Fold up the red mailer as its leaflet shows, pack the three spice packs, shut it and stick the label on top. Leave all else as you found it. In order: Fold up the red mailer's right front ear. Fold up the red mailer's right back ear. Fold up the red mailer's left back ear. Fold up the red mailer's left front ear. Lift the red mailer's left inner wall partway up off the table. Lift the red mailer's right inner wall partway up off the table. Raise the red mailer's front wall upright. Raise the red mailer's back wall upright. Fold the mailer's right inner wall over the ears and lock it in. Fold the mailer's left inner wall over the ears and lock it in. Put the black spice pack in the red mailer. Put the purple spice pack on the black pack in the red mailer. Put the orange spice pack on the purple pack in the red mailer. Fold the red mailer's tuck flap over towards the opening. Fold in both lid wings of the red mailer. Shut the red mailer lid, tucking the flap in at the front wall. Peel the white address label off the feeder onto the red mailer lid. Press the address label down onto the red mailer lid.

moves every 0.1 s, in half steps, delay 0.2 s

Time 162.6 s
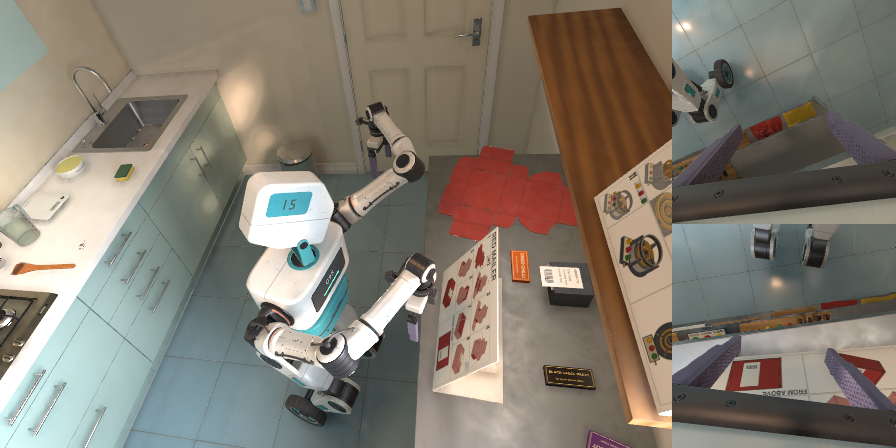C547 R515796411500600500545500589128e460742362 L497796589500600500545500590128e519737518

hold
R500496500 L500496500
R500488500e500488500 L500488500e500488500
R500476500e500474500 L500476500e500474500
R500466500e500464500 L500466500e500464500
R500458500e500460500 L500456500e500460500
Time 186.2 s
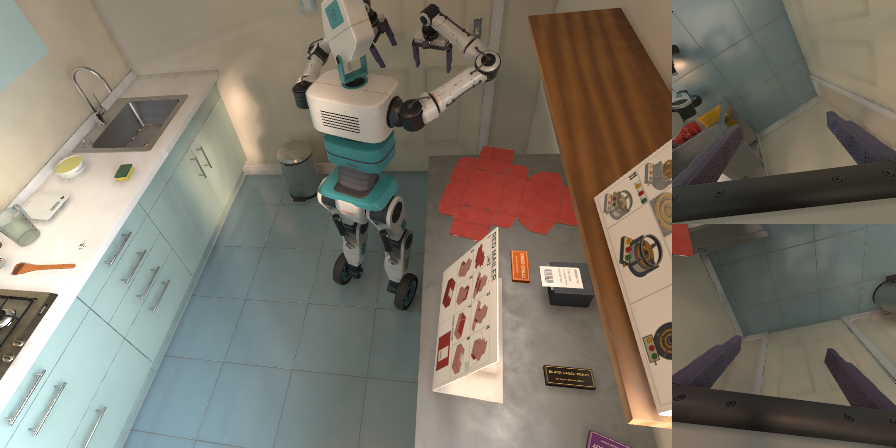C547 R563746681509596527414494550128e599711608 L519746722534593511547473584128e438730720

B501500492
B500500492
B500500491
B500500491
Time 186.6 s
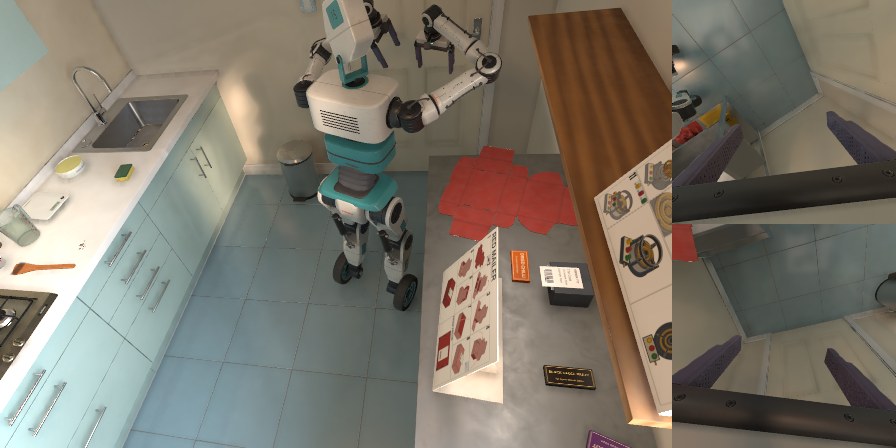C547 R565746679509596527415494553128e599711605 L522746721534593510549473583128e441730721

B500500492
B500500492
B500500491
B500500491
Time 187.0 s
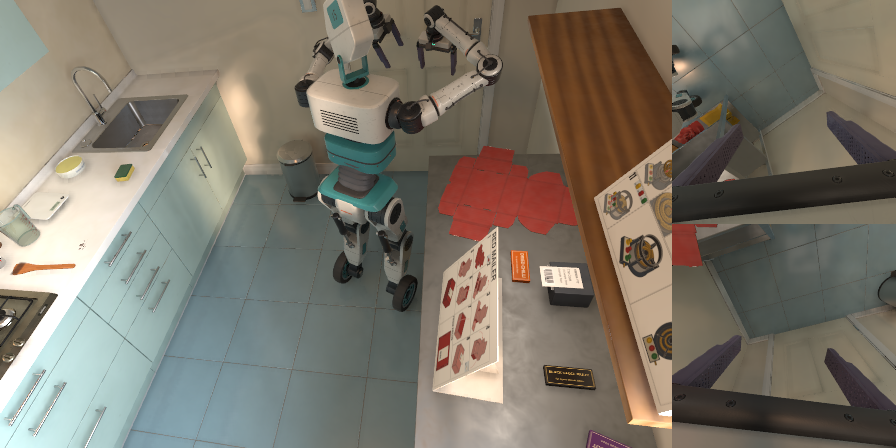C547 R567746676510596526417494555128e599711602 L526746720534593509552473581128e444730722

B500500492
B500500492
B500500492
B500500493
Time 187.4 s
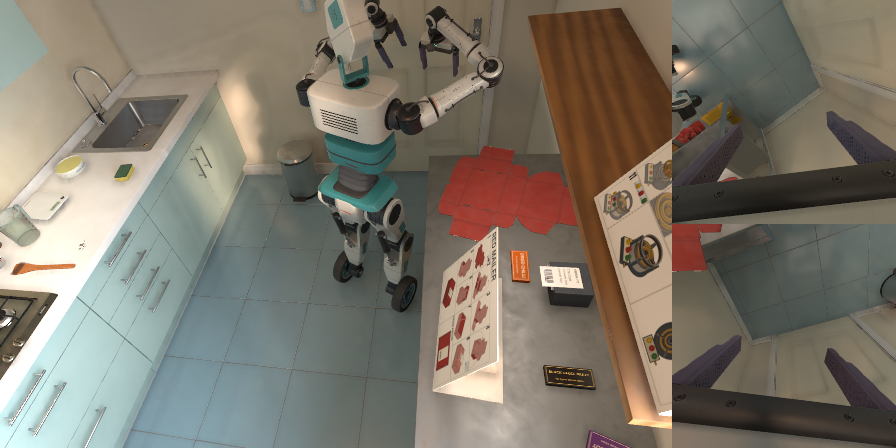C547 R569746674511596526418494557128e599711598 L529746718535593508554473580128e448730723

B500500493
B500500493
B500500493
B500500494
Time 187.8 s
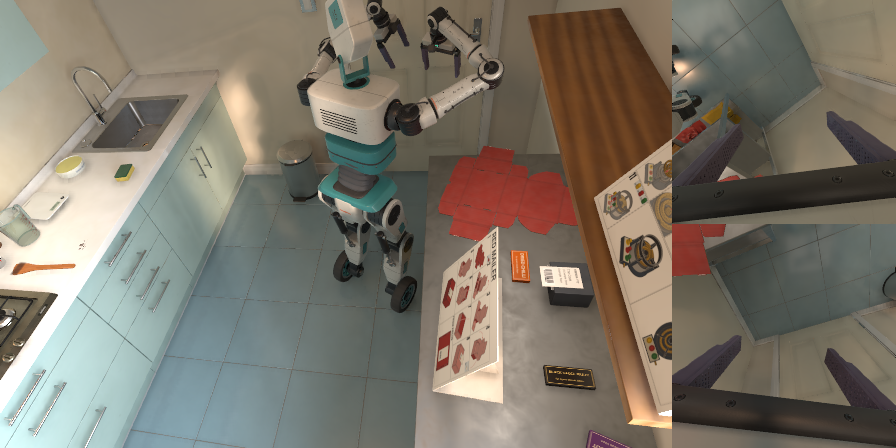C547 R571746671511596526420494559128e599711595 L531746717535593507556473579128e450730723

B500500495
B500500495
B500500495
B500500496
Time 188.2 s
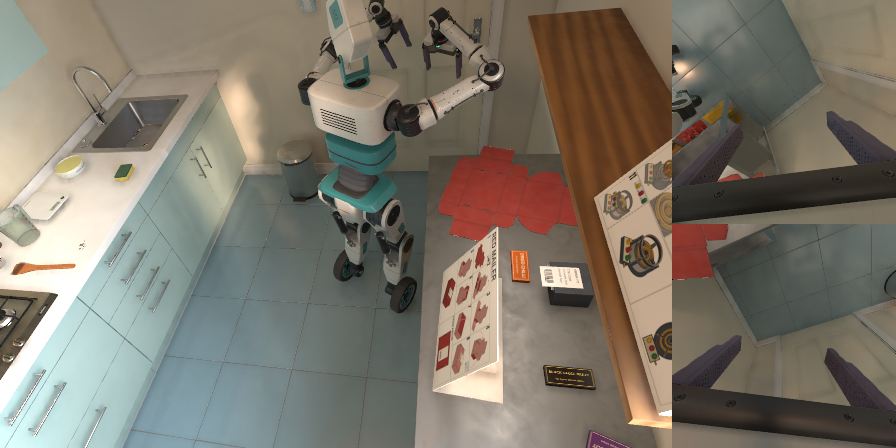C547 R572746669512596526421494561128e599711593 L533746716535593507557473578128e453730724

B500500497
B500500497
B500500497
hold
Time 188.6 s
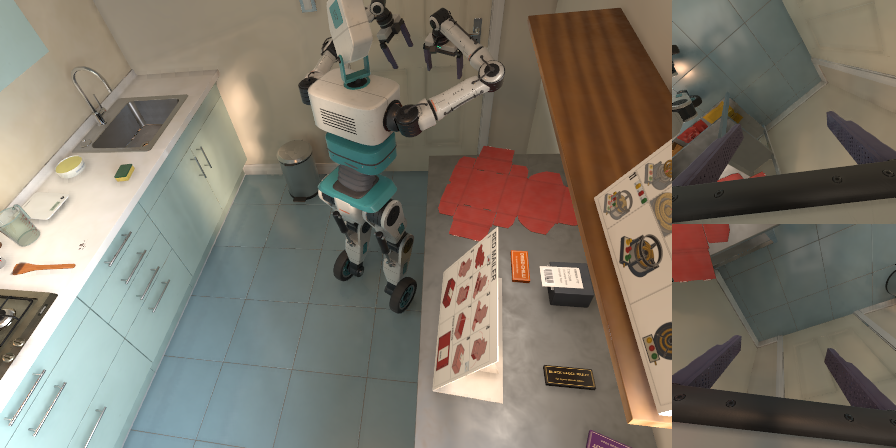C547 R573746668512596525421494561128e599711591 L535746715535593506558473577128e454730724

B500500499
hold
B500500498
B500500494
B500500487
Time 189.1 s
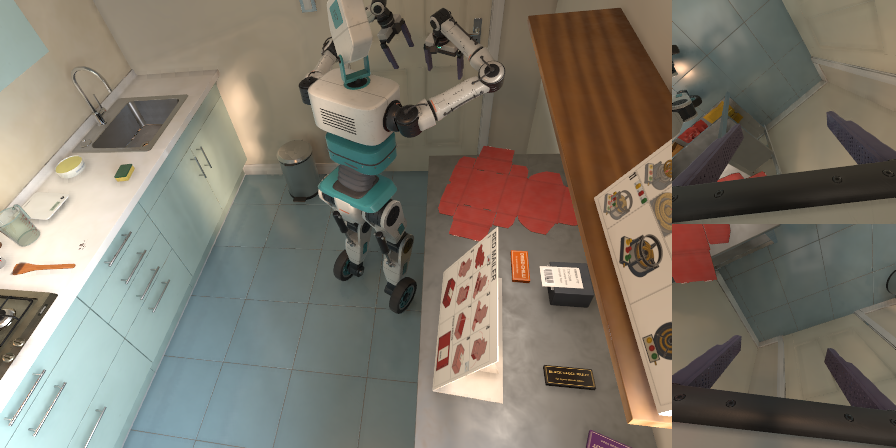C547 R573746668512596525422494562128e599711590 L535746715535593506558473577128e455730724

B499500479
L502500498 B499500471
R500500498 B500500464
B500500458
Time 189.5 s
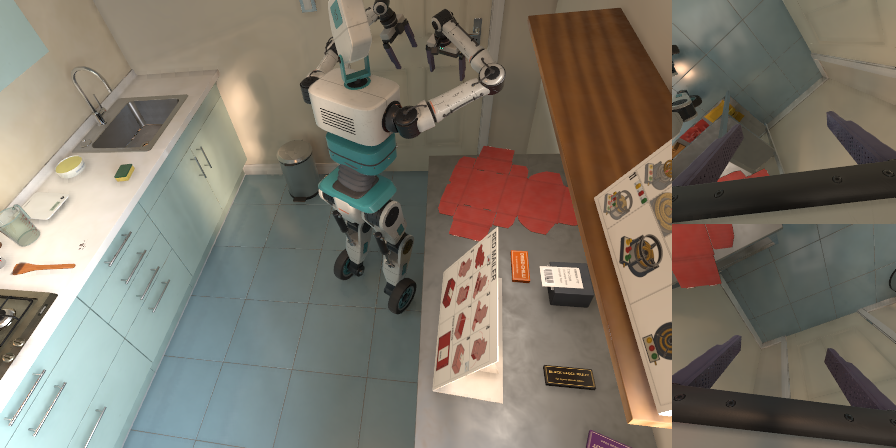C547 R576746664513596525424494565128e598711585 L540746712535593505561473574128e460730724

L502500500 B500500452
R500500498 B500500446
B500500441
B500500436
